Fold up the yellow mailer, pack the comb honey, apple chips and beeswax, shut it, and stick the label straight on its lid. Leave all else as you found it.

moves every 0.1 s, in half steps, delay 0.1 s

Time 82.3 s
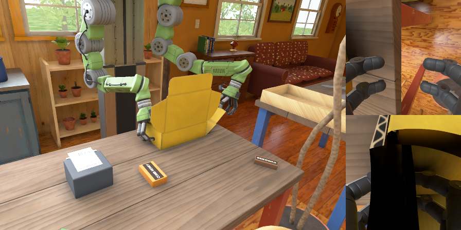C524 R488631475531585457582499558004t520488630i518508630m482509629r482488630e409587549 L574622541468592478576539553048t518532630i518468631m482468631r482532630e525566587

L474512483
L448520468
L444502462499500502500
L446478461497500505500
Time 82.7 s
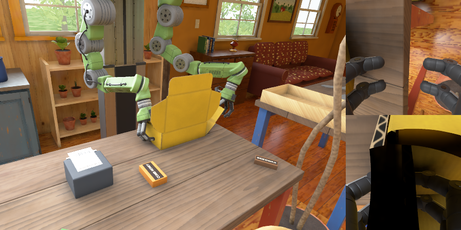C524 R488631475531585457582499558004t520488630i518508630m482509629r482488630e409587549 L566624536468592478576538553048t518532630i518468631m482468631r482532630e519568587

L450468462494500507500
L449470464
L451474464
L453478465502500501500e480498499
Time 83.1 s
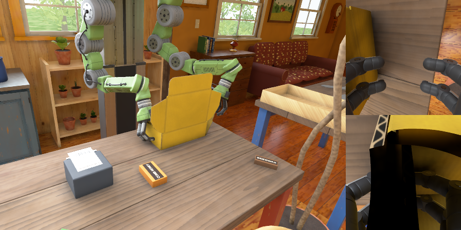C524 R488631475531585457582499558004t520488630i518508630m482509629r482488630e409587549 L556618529466591476575541552048t518532630i518468631m482468631r482532630e515566588

L453484465502500499500e482502499
L453488465
L453490465
L453492465
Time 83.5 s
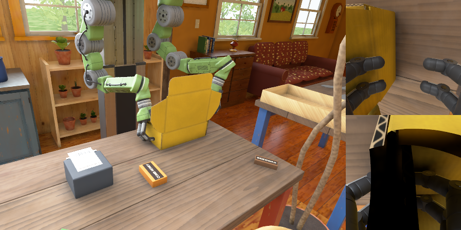C524 R488631475531585457582499558004t520488630i518508630m482509629r482488630e409587549 L546614522467592477575540553048t518532630i518469630m482468631r482532630e511566588

L453502465
L451512464
L453516467
L458518470503500497500i500497501m500497501
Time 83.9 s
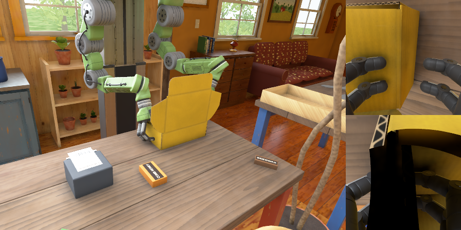C524 R488631475531585457582500558004t520488630i518508630m482509629r482488630e409587549 L535614515467591477575540552045t518532630i518471629m482471629r482532630e508566588

L474520481510500486500i500496502m500496502
L490522491516500477500t500498500i500499501m500499501r500498500
L499524498520500472500i500504500m500504500r500496499
L501528498520500470500t500494499i500511497m500511497r500490497
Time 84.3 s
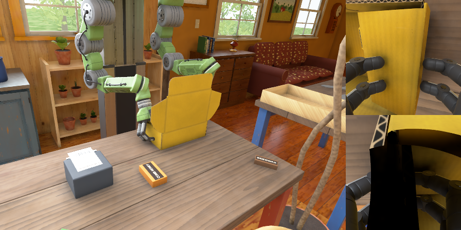C524 R488631475531585457582499558004t520488630i518508630m482509629r482488630e409587549 L531618512478596485579527555047t518531630i518469630m482469630r482531630e506567587

L502532499516500471500t500487495i500521492m500521492r500480492
L504532501509500473500t500491497i500515495m500515495r500486495
L502534501502500478500i500508498m500508498r500489498
L500536500498500485500m500501501
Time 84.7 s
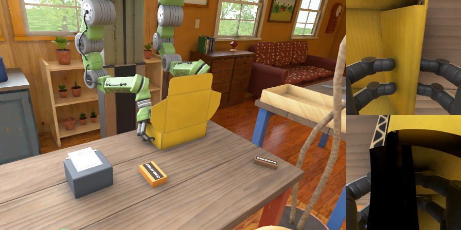C524 R488631475531585457582500558004t520488630i518508630m482508629r482488630e409587549 L533624512499600494582504557023t518523627i518484625m482485625r482522626e504569586

L500532500502500494500t500497500i500501502r500492499
L502528501506500502500t500491499i500508500m500507500r500486497
L504524501t500490498i500511498m500510498r500485496
L503528503i500513495m500513495r500484495
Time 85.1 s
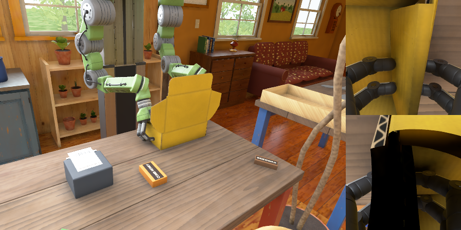C524 R488631475531585457582499558004t520488630i518508630m482509629r482488630e409587549 L533628513504600495582500558021t518520628i518483627m482483627r482520627e503571587

L505536505t501491496i500515494m500514494
L505540505t501490496m500515494r500484494
L507540506r500483494
L508540508i500516495m500515495
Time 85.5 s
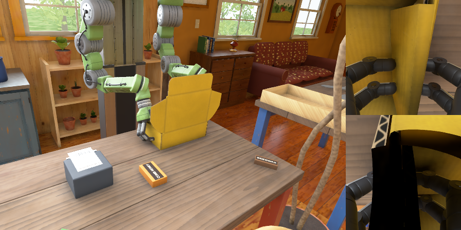C524 R488631475531585457582499557004t520488630i518509630m482508630r482488630e409587548 L534628513504600494582500557020t519519628i518483625m482484625r482519627e503572587

L510540511t499489496m500516495r500482493
L510540511i500517494m500517494r500481492
L511540513501500498500t500488495i500518494
L511538513495500495500i500519493m500518493r500480491
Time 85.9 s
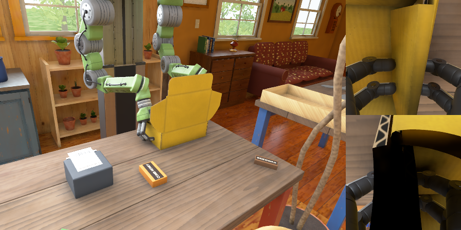C524 R488631476531585457582499557004t520488630i518509630m482509629r482488630e409587548 L534628513504600493582501557020t518519628i518483625m482483625r482518627e503572587

L511538513493500494500t500488494m500519492
L511536513493500494500i500520493m500520491r500480489
L509534513492500492500
L506530510488500489500t500488494i500521493m500521490r500480488
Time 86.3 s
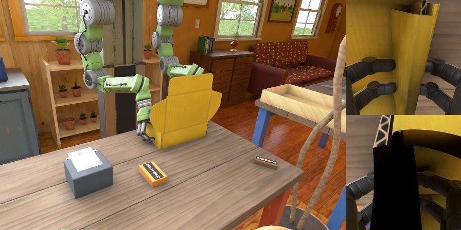C524 R488631476531585457582499557004t520489630i518509630m482509629r482488630e409587548 L535628513509598485582501557017t518517626i518484623m482484625r482516627e501573592

L503524505478500482500
L501510498467500477500t500488497i500518494m500519492r500480491
L501508496460500473500t500488496i500518493m500519489r500479489
L502506494460500471500t500487495i500519491m500520486r500479486
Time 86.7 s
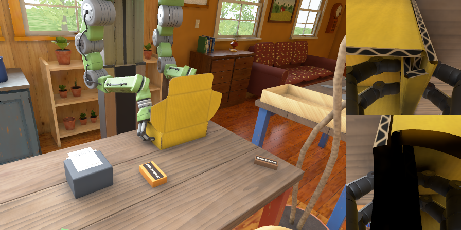C524 R488631476530585457582499557004t520488630i518509630m482508629r482488630e409587548 L536629513523592467582500558006t518512626i518490624m482490627r482512627e497577603

L501514498474500481500t500487493i500520488m500522482r500478483
L500524500487502493500m500522481r500477481
L498532501
L497538503498500499500t501487494i500519490m500520483r500478483
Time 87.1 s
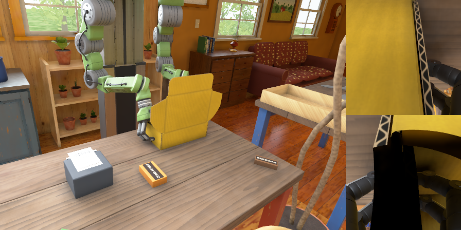C524 R488631476530585457582499557004t520488630i518509630m482508629r482488630e409587548 L536629512533582454582500557006t518513626i518490624m482491628r482512629e494578614

L497544505t501488495i500517492m500519485r500479485
L497548505t500491497i500513495m500515490r500484490
L496550507t500497498i500505499m500505497r500493497
L496554507t499500499i500501500m500501500r500499500
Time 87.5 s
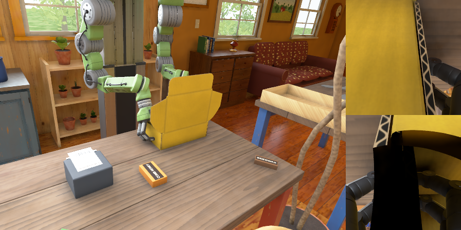C524 R488631476530585457582499557004t520488630i518509630m482508629r482488630e409587548 L536630512532583454582500557006t518513627i518491624m482491628r482513628e494578614

hold
L498550508m500500501
Lr500497500
Lt500498499
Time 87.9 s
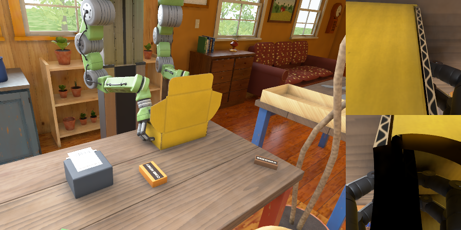C524 R488631476530585457582499557004t520488630i518509630m482508629r482488630e409587548 L536631512530584456583500556007t518515626i518492624m482491628r482514629e494578613

Lt500497499r500496500
Lr500495499
R497526497t499514490i500479484m500479485r500522485 L501542504t500496499
R499516496489502493500t499505497i500492496m500492496r500509496 L506524500491500494500t500496498r500494499
R499504496t500499500i500500501m500500501r500500501 L510504492491502494500m500500499
R499494496t500498500i500501500m500501500r500499500 L511490490t501497498i500499500r500495498
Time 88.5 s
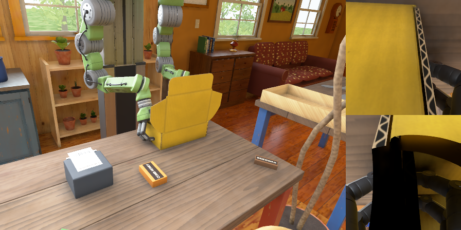C524 R488631476530585457583499556004t519488630i518508630m482508630r482488630e409587548 L536631512530585456583500556006t517514627i518491624m482491629r482513629e494578612

R501486498489502495500t500500499i500499499m500499499r500501499 L508482492t501499498i500498500m500498499r500498498
R497484503t500500499i500499499m500500499r500501499 L502480499t501502499i500498500m500498499r500500498
R494482507t500498499i500501499m500502499r500499499 L499482502t500501499i500500499m500500498r500499498
R493478511500498500500t500491501i500510499m500511500r500492500 L498480501500502500500t500506501i500495501m500493499r500507499
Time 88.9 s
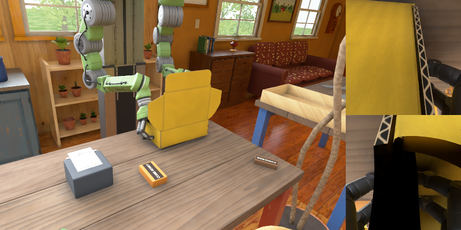C524 R488628475531583453583500555008t519487630i518510631m482509630r482486631e407587549 L538628511531583454583500556009t518513625i518489625m482488629r482511629e493578613

R493474511505500503500t500497501i500506499m500507500r500497500 L498476501505500503500t500504503i500497503m500494501r500506501
R494468507511500507500t500495501i500510500m500508501r500494500 L498468501512500509500t500509504i500491504m500489502r500511502
R497464503514500510500t499494501i500509500m500508501r500493500 L499464504516500510500i500492504r500508502
R499476502513500507500t499494500i500507500r500494500 L499476502511500507500t500505502i500492502m500495501
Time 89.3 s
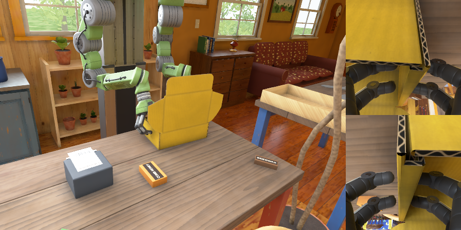C524 R486622477529585456583500555021t519481631i518518630m482517630r482481631e408586549 L537622511529585457583500556019t518519628i518484627m482481629r482518629e494576611

R502492501 L499492502t500502502i500495502m500498501r500503501
Lr500502501
hold
R498500501
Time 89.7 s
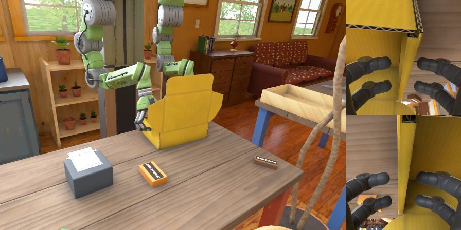C524 R487619478526588461583500556034t518475631i518525630m482524631r482475631e411585546 L537619512526588461583500556032t518524630i518476630m482476630r482524630e495575608

hold
R498500501
R495500505
R495498505 L499500504
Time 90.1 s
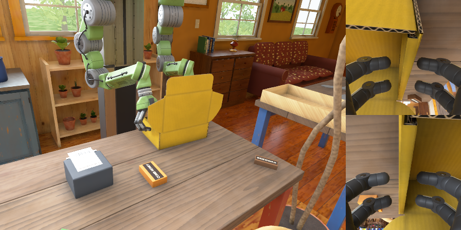C524 R486619478526588461583500555034t518475631i518525630m482524631r482475631e411585547 L537619512526588461583500556032t518524631i518476630m482476630r482524631e495575608

L497500503
hold
hold
hold
R500494500e498488501 L500492500e501500496
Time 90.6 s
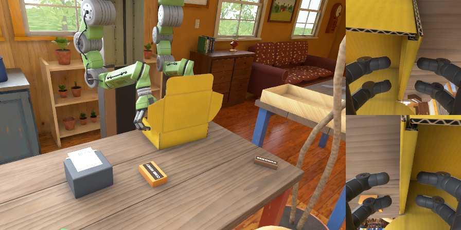C524 R486619478526588461583500555034t518475631i518525630m482524631r482475631e411585547 L537619512526588461583500556032t518524631i518476630m482476630r482524631e495575609

R500478500e498474501 L500478500e501484498
R499460502e500464500 L499462502e501466498
R498452501e500460500 L499452502e501458498
R498450501e500458500 L499450502e501458498
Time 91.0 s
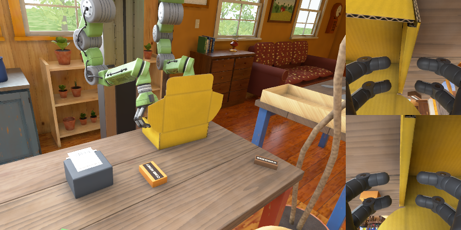C524 R486614478526588461583500555034t518475631i518525630m482524631r482475631e411580547 L537614512526588461583500556032t518524631i518476630m482476630r482524631e495572608

R499454502e500458500 L499454502e501458498
R499468502e498460501 L498468499e500460500
Re497474503 L498486499e500474500
hold
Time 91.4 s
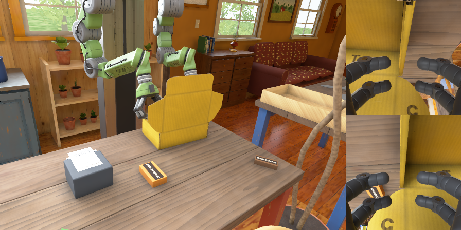C524 R486604478526588461583500555034t518475631i518525630m482524631r482475631e411571547 L537605512526588461583500556032t518524631i518476630m482476630r482524631e495562608

L499500502
hold
hold
hold
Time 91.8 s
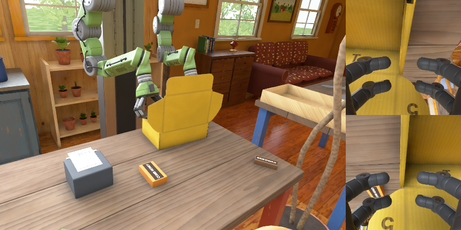C524 R486604478526588461583500555034t518475631i518525630m482524631r482475631e410570547 L537604512526588461583500556032t518524631i518476630m482476630r482524631e495561608

Lt500505505i500495505m500495505r500505505
Lt500519514i500480514m500481514r500519514
Lt500533516i500463516m500463516r500537516
Lt500541509i500459510m500460510r500540510
Lt500529502i500474503m500474503r500526503
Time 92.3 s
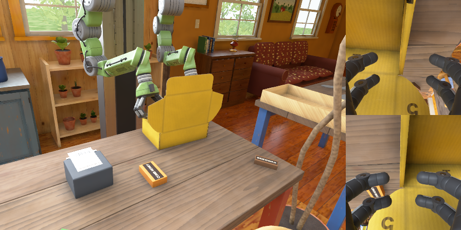C524 R486604478526588461583500555034t518475631i518525630m482524631r482475631e410570547 L537604512526588461583500556101t518558648i518441648m482441648r482559648e495561608

Lt500516499i500485499m500485499r500515499
Lm500494499r500506499
hold
hold
Rt500496505i500505505m500505505r500495505
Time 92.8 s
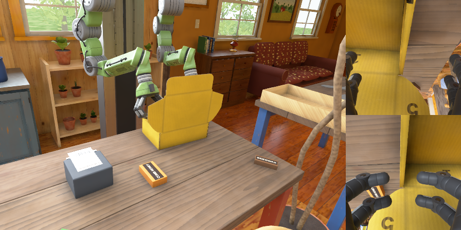C524 R486604478526588461583500555034t518475631i518525630m482524631r482475631e410570547 L537604512526588461583500556126t518574647i518426646m482426647r482574647e495561608

Rt500482513i500519514m500519514r500481514
Rt500465516i500536517m500537516r500464516
Rt500464511i500540511m500540510r500460510
Rt500472503i500525503m500526503r500474503
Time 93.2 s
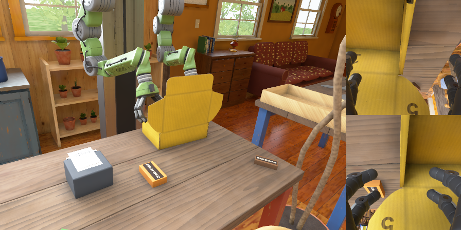C524 R486604478526588461583500555088t518448647i518552647m482552647r482448647e410570547 L537604512526588461583500556126t518574647i518426646m482426647r482574647e495561608

Rt500484499i500514499m500515499r500485499
Ri500506499m500506499
Ri500504499
R496498499500498500500 L501498502502502501500t500498500i500503500m500502500r500498500
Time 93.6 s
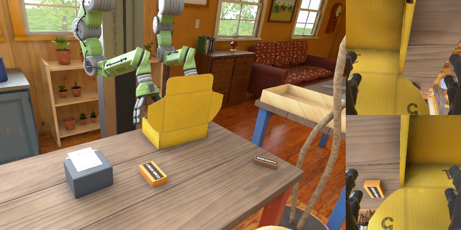C524 R486604478526588461583500555126t518427647i518574647m482573647r482426647e410570547 L537604512526588461583500556126t518574647i518426646m482426647r482574647e495561608

R484498483501488504500 L509492506506512502500t500495500i500505500m500505500r500495500
R466498462502474509500t500501500i500499500m500499500r500501500 L520482509510522501500t500493500i500507500m500507500r500494500
R449500443503460513500 L531474514516534502500t500490500i500510500m500510500r500490500
R438500430502450517500m500500499 L539468516520542503500t500495501i500505501m500505501r500495501
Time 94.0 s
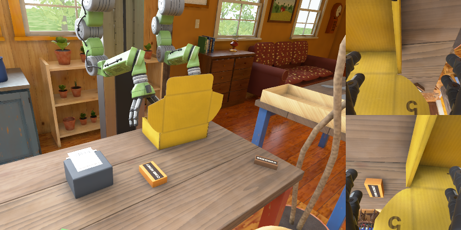C524 R479604471527591468571503570126t518427647i518573647m482573647r482427647e413569547 L541601514519591464591497542115t518566647i518434647m482435647r482566647e496560604

R433498423503446519500 L541466517522546502500t500487502i500522503m500522503r500478503
R437498424503444519500m500501500 L541466517522546502500t500501499i500503499m500503499r500498499
R464498431503444521500m500499500r500501500 L543464517522546502500t500498498i500505498m500504498r500496498
R495498439501444521500t500501500i500499500 L542464519522546502500t500496499i500503498m500503498r500497498
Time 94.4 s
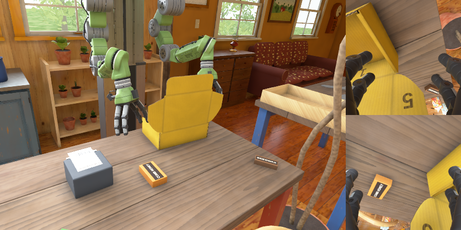C524 R467605456526594480541508591126t518427647i518573647m482574646r482427647e420567539 L549595517508596473599495511098t518560648i518446648m482446648r482555648e500557596

R517498444501446521500t500504501i500494502m500493502r500506502 L541466519522546502500t500490500i500510499m500510499r500491499
R528498447503446519500t500501500i500499500m500499500r500501500 L541466519522544502500t500489500i500512500m500512500r500489500
R532498448503446519500t500503501i500496502m500495502r500505502 L535470517520538503500t500490500i500512500m500512500r500489500
R533498447501446519500t500499499i500502499m500502499r500498499 L525478515516530502500t500492500i500512500m500512500r500488500
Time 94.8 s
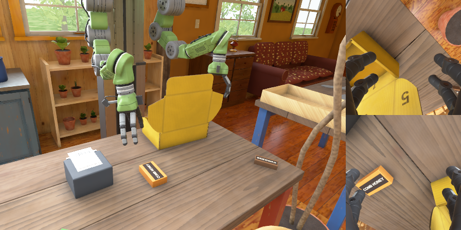C524 R472605442516598493494508599124t518430648i518570648m482569647r482430648e430560515 L558587522498599489596499473075t518548647i518457647m482457647r482545647e511549584

R548498434501446519500t500502501i500497501m500496501r500503501 L514486510508516500500t500494500i500512500m500512500r500488500
R564498422502448517500t500499499i500502499m500503499r500497499 Lt500494500i500512500m500512500r500488500
R571506419502452517500t500499499i500502499r500498499 Lt500493500i500505500m500505500r500494500
R567520427500458515500 L498500501500500500500t500489500i500505500m500505500r500495500
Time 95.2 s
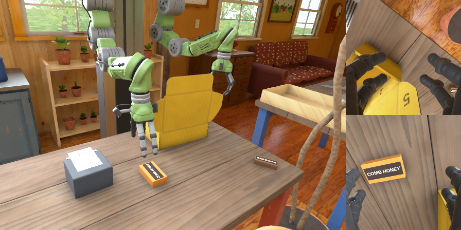C524 R484606426503600500455502589125t518430647i518570648m482570647r482430648e445547494 L560585523498600493594500466054t518540647i518470647m482469647r482532647e513547582

R543542455500474508500e548452442 Lt500488500r500496500
R516558488 L499498502t500491498i500517496m500517496r500483496
R499544504 Lt500499500i500501500m500501500r500498500
R497516505497500497500 Lt500499500
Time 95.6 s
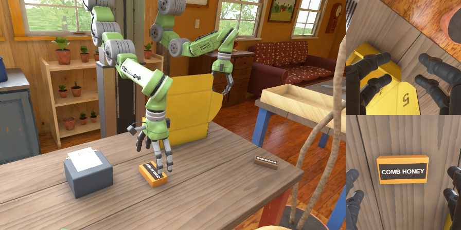C524 R490615420499600501445498583126t518429646i518571647m482571647r482429647e451541486 L560585523497600493594500466034t518528646i518478645m482478645r482522645e513547583

R497502503
hold
hold
hold
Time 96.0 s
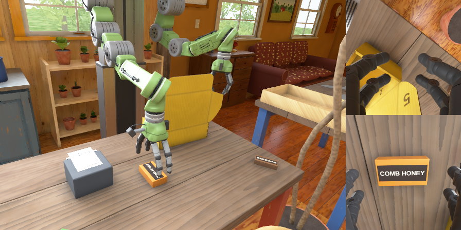C524 R490616420500600500445500583126t518429646i518571647m482571647r482429647e451542486 L560585523497600493594500466039t518528646i518473647m482473647r482527647e513547582

R499498502
hold
hold
R499518502t500502500i500499500m500499500r500501500
